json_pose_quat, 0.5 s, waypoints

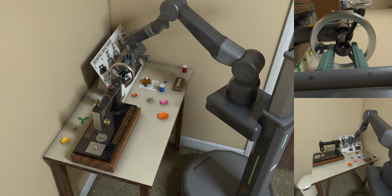R 532 356 234, -54 84 0, 0 -1 100, 32. Base. Camera -559 1096 1231, 58 -47 -67, -63 -77 0
{"arm": {"position": [0.532, 0.356, 0.234], "rotation": [0.200, 0.202, -0.676, -0.680], "gripper": 0.032}, "base": [0.000, 0.000, 0.000]}

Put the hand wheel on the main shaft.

{"arm": {"position": [0.519, 0.376, 0.236], "rotation": [0.200, 0.201, -0.674, -0.682], "gripper": 0.021}}
